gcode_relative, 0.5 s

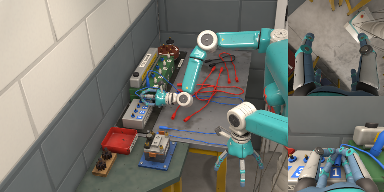R 683 -239 893, 96 -27 -5, -23 -69 -68, 18, tips 0 -10 120, 8 0 122, 0 22 126, -2 0 119. L 326 346 984, 0 -1 -100, -1 -100 1, 126, tips 0 73 123, 73 0 123, 0 -73 123, -73 0 123. Base. Camera 528 1243 1881, 8 -83 -55, -100 -4 -9

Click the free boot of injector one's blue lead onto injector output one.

T1 G91 G1 X0.4 Y-0.2 Z14.8 A0.2 B0.6 C0.3 S0.2
T1 M100 (thumb) 0.0 18.8 -12.8
T1 M100 (index) -23.3 0.0 -19.8
T1 M100 (middle) 0.0 -25.0 -20.4
T1 M100 (ring) 24.0 0.0 -19.7
T2 G91 G1 X0.5 Y0.0 Z-0.2
